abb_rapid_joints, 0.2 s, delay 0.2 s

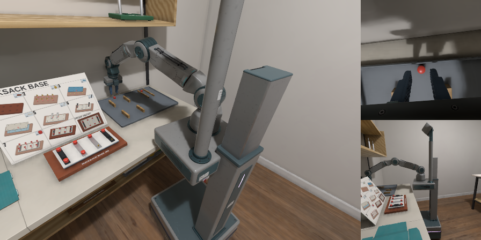R joints -22 65 -10 55 9 50 4, 754 219 60, 19 4 -98, 17 -99 0, 31. Torso joints 553. Base. Camera -375 513 593, 64 -53 -56, -59 -80 8
MoveAbsJ [-22.3,64.6,-9.9,54.5,9.5,50.3,3.7], vmax, fine, tool0;
g_MoveTo 30.6;
Set_torso [552.6];
Set_base [0.0,0.0,0.0];

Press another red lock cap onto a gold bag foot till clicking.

MoveAbsJ [-22.3,65.5,-9.6,56.0,9.5,47.0,3.6], vmax, fine, tool0;
